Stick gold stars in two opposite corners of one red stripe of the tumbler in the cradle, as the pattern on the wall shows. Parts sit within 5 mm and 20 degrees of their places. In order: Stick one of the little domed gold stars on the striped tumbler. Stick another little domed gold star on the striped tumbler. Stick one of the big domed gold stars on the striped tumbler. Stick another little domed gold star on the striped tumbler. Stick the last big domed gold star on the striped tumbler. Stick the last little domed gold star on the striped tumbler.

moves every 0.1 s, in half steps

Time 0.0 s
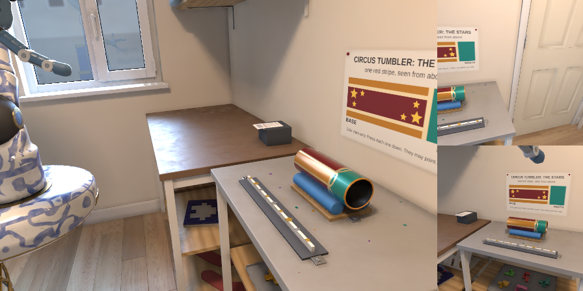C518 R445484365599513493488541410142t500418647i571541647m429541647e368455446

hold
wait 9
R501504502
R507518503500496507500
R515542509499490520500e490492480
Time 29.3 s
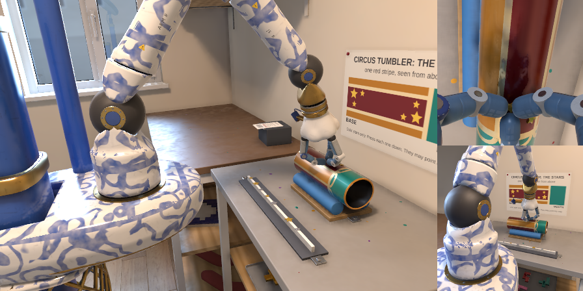C518 R565577434530594516595473482006t500489634i509506633m491505632e490460416

R504508500
hold
R502502499
R503504501
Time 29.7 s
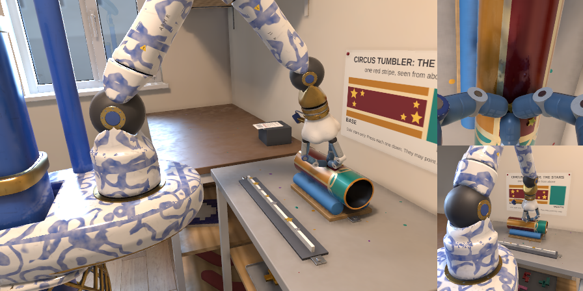C518 R566578434530594516595473482006t500489634i509506633m491505632e491461416

hold
R500500500
hold
R500500500
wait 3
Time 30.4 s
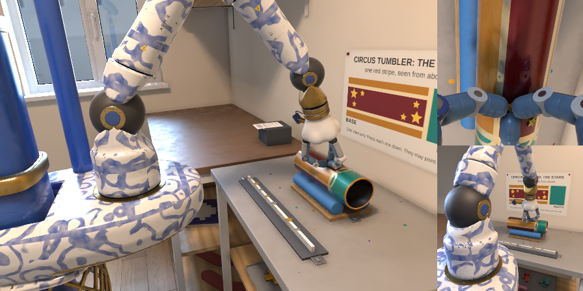C518 R566578434530594516595473482006t500489634i509506633m491505632e491461416

Rt500502498i498499499
Rt500501500i499500500m501500500
Rt500499500i501500500m499500500
Rt500498500i501501500m499501500
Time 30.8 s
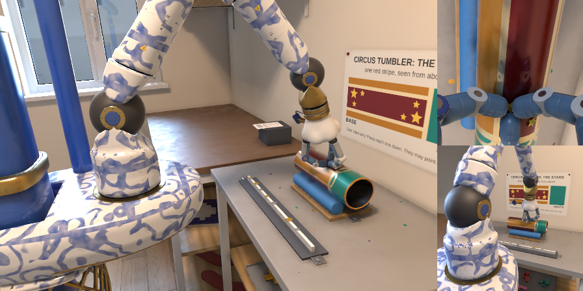C518 R566578434530594516595473482007t500489634i510506633m490505632e491461416

Rt500497500i502501500m498501500
Rt500496500i503502500m497502500
hold
Rt500499499
R500498500
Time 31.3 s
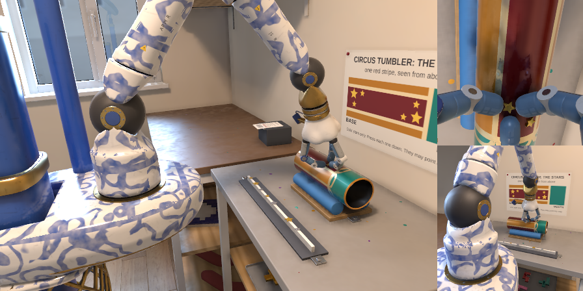C518 R566578434530594516595473482014t500484633i512507633m488507632e491461416

R497494499
R497492499
R497494499
hold
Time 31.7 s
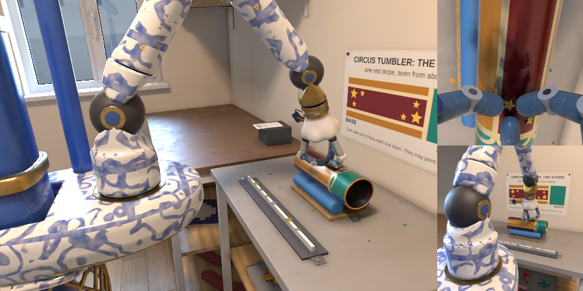C518 R566577434530594516595473482014t500485633i513508633m487507632e490460416

R500498500
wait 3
Rt500505500i495497500m504498500
R499502498
R499504498t500505500m504498500
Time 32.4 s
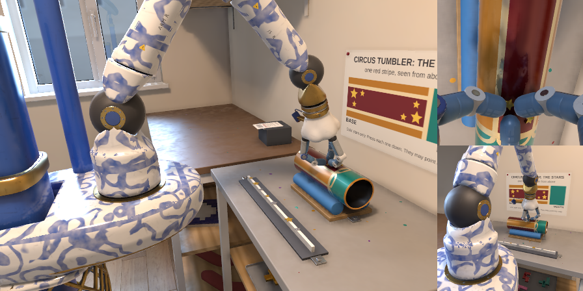C518 R565577434530594516595473482008t500488633i510506633m490506633e490460416

R500504500t500505500i495497499m504497500
Rt500505500i495497500m504497500
R503502501t500505500i496497500m504497500
Rt500501499i498499499m502499499
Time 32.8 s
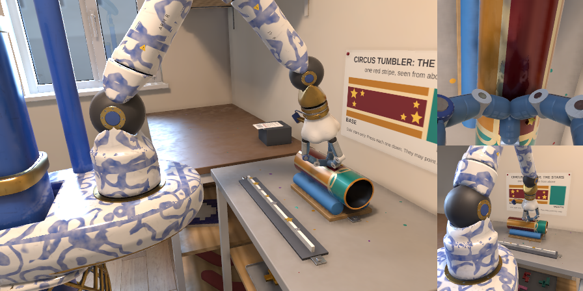C518 R566578434530594516595473482000t500492634i506504634m493504634e491460416

R500500500t500504497i495497496m505497496
Rt500507495i492495493m508496494
Rt500508495i491494493m509495493
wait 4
Rt500505497i494495495m506497496
R499496498t500503498i496496497m503498498
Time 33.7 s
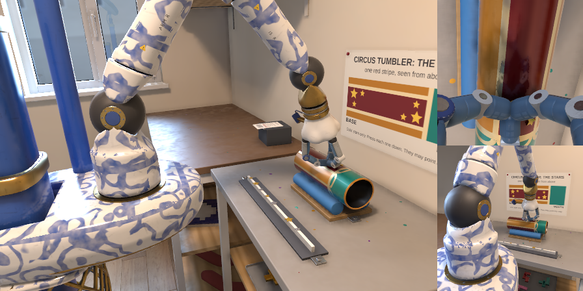C518 R566578434530594516595473482000t500493633i506505633m494504633e491460416

R497492499i497496497
hold
Ri497497497
hold
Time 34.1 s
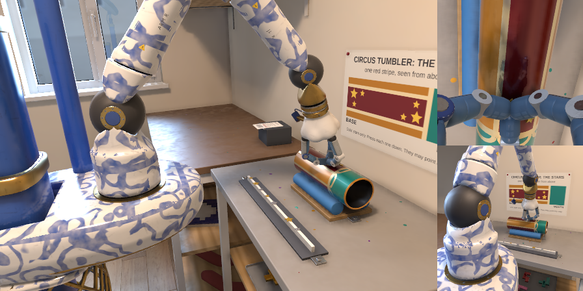C518 R565577434530594516595473482000t500493633i506504634m493504633e490460416

hold
R486484490501502497500t500503498m503498498
R468472476499504491500t500498498i501499498m499500498
R443476456493506481500t500491499i508503499m492504499
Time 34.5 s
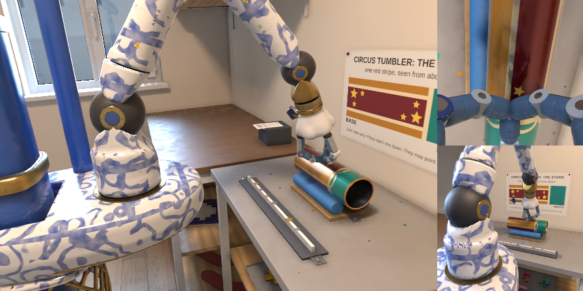C518 R561573431535593514593468481001t500491633i507504633m493504632e485457414

R426494441486510478500t500485501i513507499m488507500
R418516431487508494500t500487501m489507501
R420536430493504514500t500493500
R433554436497502535500
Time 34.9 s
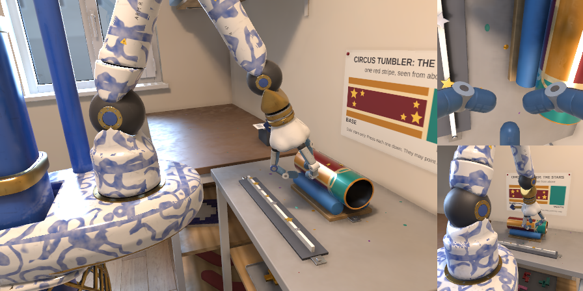C518 R544578416535593506592467479028t500478633i519511632m481511633e475452411

R447566446497500547500
R462576460499500550500
R474580471500500548500
R485570484500500533500
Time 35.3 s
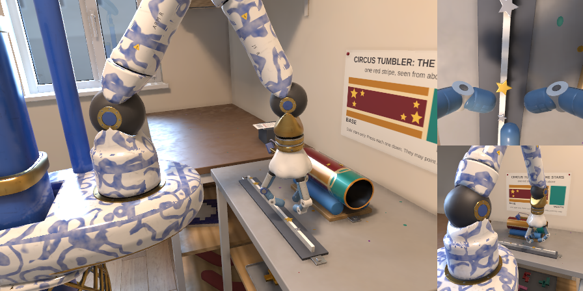C518 R536594409502600506598499479029t500478633i519511632m481511633e490460409

R493554493499500517500
R498530497
hold
hold
hold
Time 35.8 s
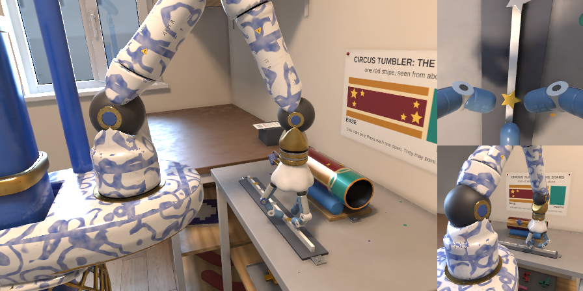C518 R535599408498600506598503479029t500478633i519511632m481511633e498465409

hold
R500500500
R501504502
R501508502
R501508502
R500506500
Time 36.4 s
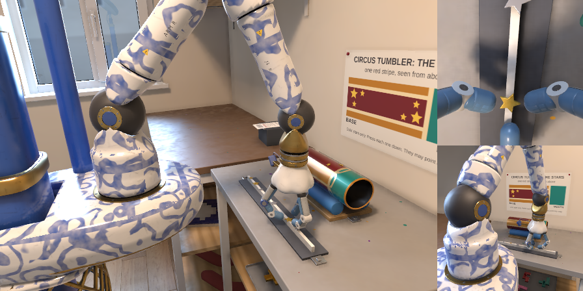C518 R535601408498600506598503479029t500478633i519511632m481511633e499466409

R500504500
R500504500
R500506500
R500500500
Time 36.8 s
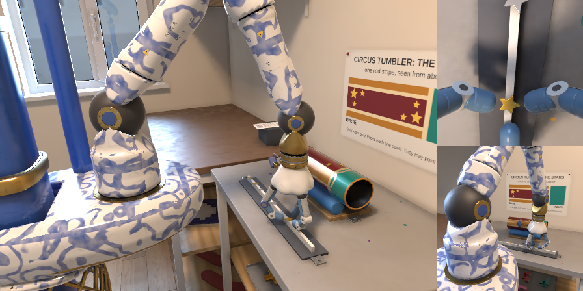C518 R535601408498600506598503479028t500478633i519511632m481511632e499467409

hold
hold
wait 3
R500500500502472499500t500505500i497498500m503498501
R500500500502448496500t500506500i496498500m504498500
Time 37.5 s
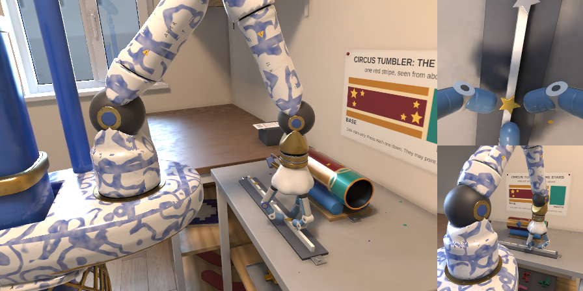C518 R535601408498600506600503492025t500480633i518510632m482510633e499466408

R500500500501460497500t500506500i496498500m504498500
R500500500500484500500t500504500i496498500m505498500
Rt500504500i496498500m504498500
Rt500504500i496498500m504498500
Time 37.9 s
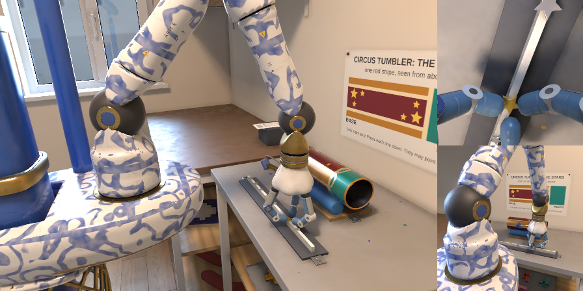C518 R535601408498600506600502505014t500486633i514508632m487508633e499467407

Rt500504500i496498500m504497500
Rt500499499i496498500m504497500
Ri500499500m504497500
R500500500t500502499i499499499m501500499
Rt500503499i498499498
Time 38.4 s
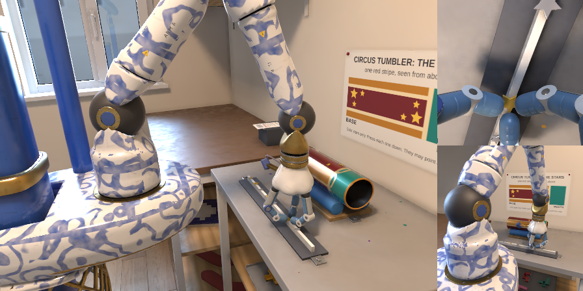C518 R535601408498600506600502505011t500485633i512507633m490505633e499466407

Rm501500499
hold
hold
R501476502500500496500
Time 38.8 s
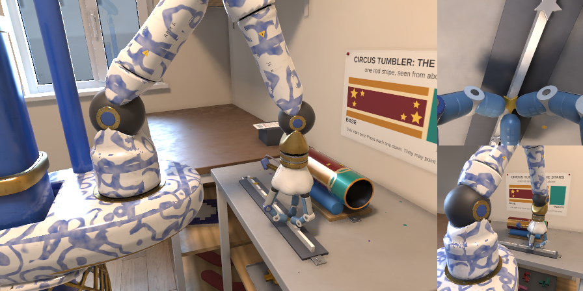C518 R535601408498600506600502505011t500486633i512507633m490506633e499466407

R505450504500500488500
R515428512499502472500
R525420520500502460500
R538418530500502452500
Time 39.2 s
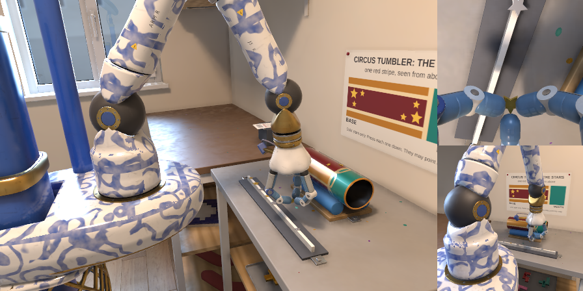C518 R539587411516599505599483504011t500486633i512507633m490506633e485457408

R553426537500502452500
R571438547503502465500
R584450553508500483500
R588472553513496509500
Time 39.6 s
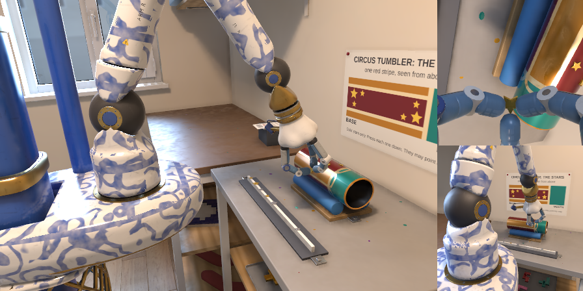C518 R554573420540591507591460502011t500486633i512507633m490506633e477453412

R582492547516492528500
R564512533513492527500
R542524521508494516500
R518518510
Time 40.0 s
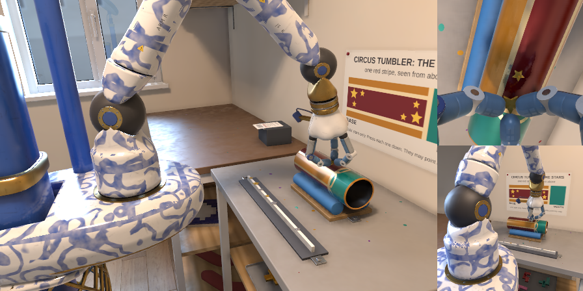C518 R567575428523596516597476504011t500486633i512507633m490506633e492461411

hold
hold
R500500500500500500500
hold
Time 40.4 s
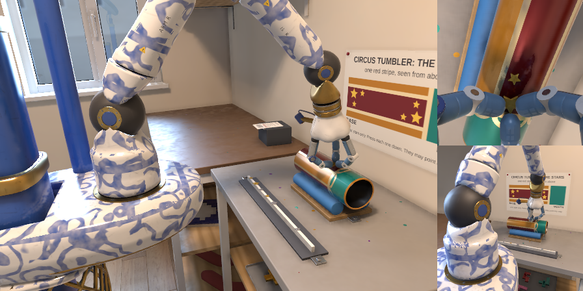C518 R568576428523596517597476504011t500486633i512507633m490506633e493462411

R500502500
R500502500
R502506499
R503506501
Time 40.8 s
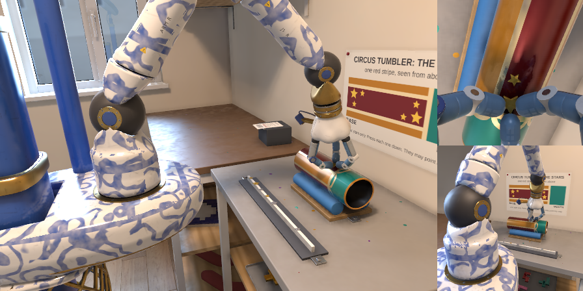C518 R568577428523596517597476504011t500486633i512507633m490506633e494462411

R503506501
hold
R500504500502498499500
R500504500
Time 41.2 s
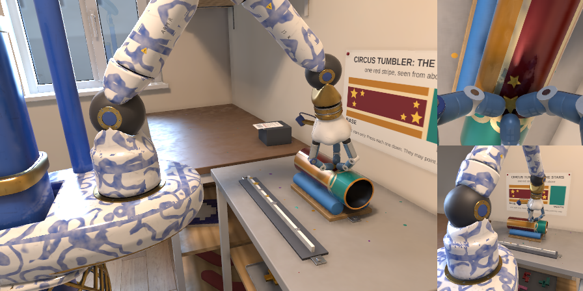C518 R568578429523596517597476505011t500486633i512507633m490506633e494463410

R502504499500500500500
R500500500
hold
hold
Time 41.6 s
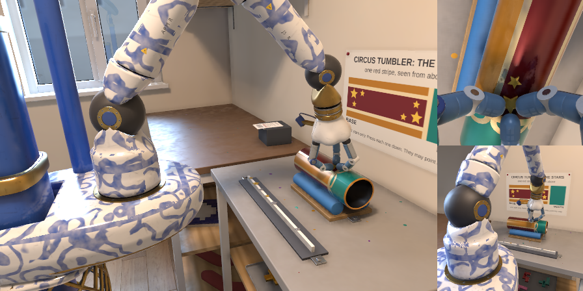C518 R568578429523596517597476505011t500486633i512507633m490506633e494463410

hold
hold
hold
Ri499499499m501500499
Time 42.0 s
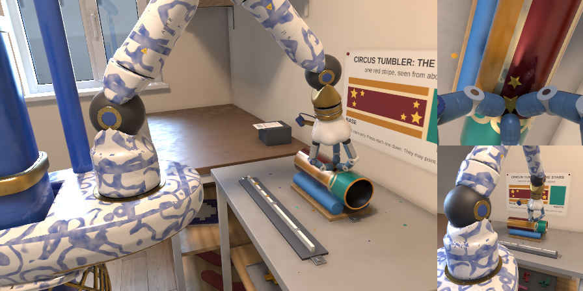C518 R568578429523596517597476505011t500486633i512507633m490506633e494463410

R500498500t500501500i499500500m501500500
Rt500499500i501500500m499500500
Rt500498500i502501500m498501500
Rt500497500m497501500
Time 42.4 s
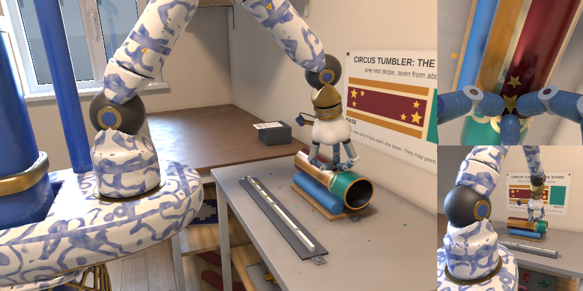C518 R568578429523596517597476505013t500485633i513508633m489507633e494463410

Rt500495500i504502500m494503500
Ri503501500
Rm497502500
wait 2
R500498500
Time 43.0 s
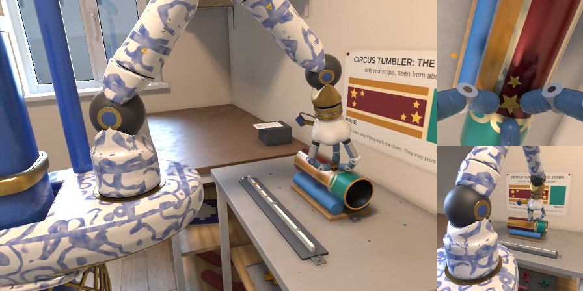C518 R568578429523596517597476505022t500481633i516509633m484509633e494463410

R499494498
R497492499
R497494499
hold
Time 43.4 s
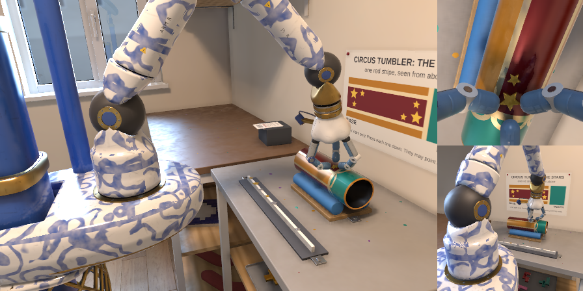C518 R568576428523596517597476505022t500481633i516509633m484509633e493462410

hold
Rt500502500i498499500m501499500
R499500503t500506500i495497500m505497500
R498502504
R498504504t500505500i495497500m505497500
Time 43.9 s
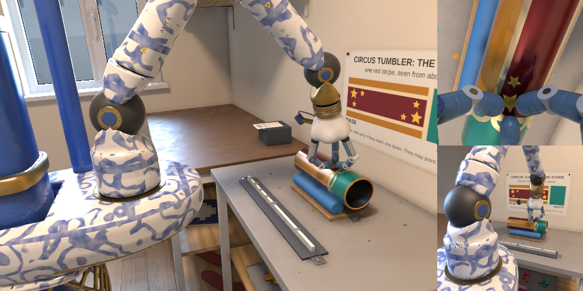C518 R568577429523596517597476505012t500486633i512507633m488507633e493462411

Rt500505500i495497500m505497500
R501502502t500505500i495497500m505497500
Rt500505499i495497499m505497499
R500502500t500505499i495497499m505497499
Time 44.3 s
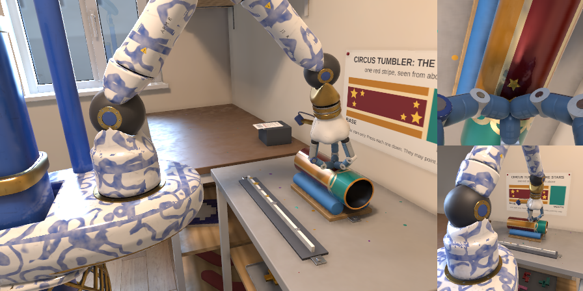C518 R568577429523596517597476505001t500492633i507504633m493504633e494462411

R500502500t500501499i498499499m502499499
R500502500t500502498i496498497m504498497
R502504499t500504497i494497495m505497496
Rt500506496i492496494m508495494
R501504502
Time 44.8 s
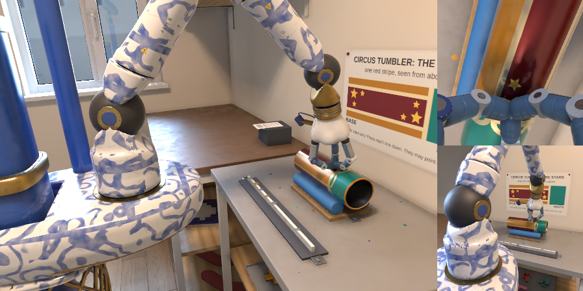C518 R568578429523596517597476505000t500492632i506503633m494504632e494462411

R500500500i492496494
Rt500506497
hold
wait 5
R500496500
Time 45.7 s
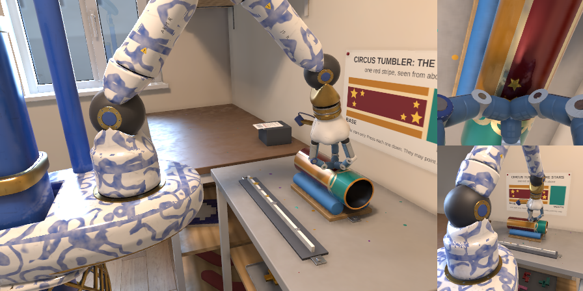C518 R568578429523596517597476505000t500493632i506504633m494504632e494462411

R498492501
hold
hold
hold
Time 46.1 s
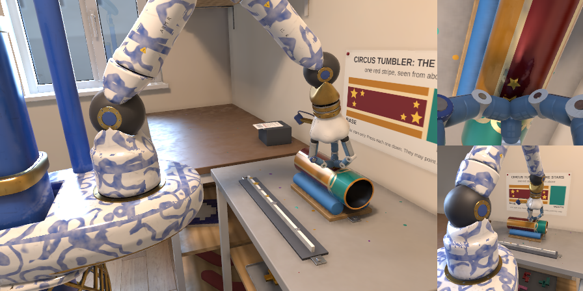C518 R567577429523596517597476505000t500493632i506504633m494504632e493462411

R487486499500502496500
R469474501498502489500t500502498i496498496m503497496
R443474508494508480500t500495500i504502499m496501499
R422488515493514474500t500490501i509505500m491504500
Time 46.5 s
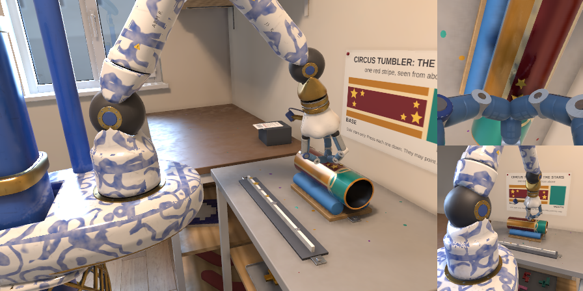C518 R561573430531594515595468502000t500492632i507504632m493504632e485457412

R407504522497514481500t500490501m491505501
R405518523501514494500
R411532521504512517500
R420544523504510533500
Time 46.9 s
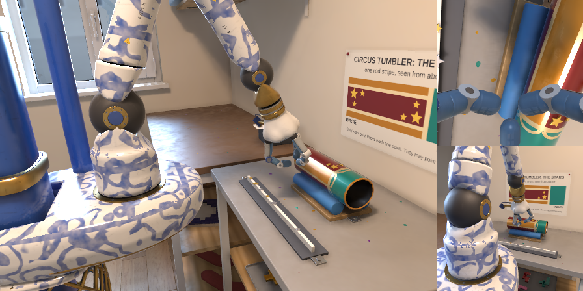C518 R542576434537592511593464493019t500482633i515508633m485509633e473452417

R432554520501510542500
R443562518498508544500
R459568514495506541500
R472570511495504537500
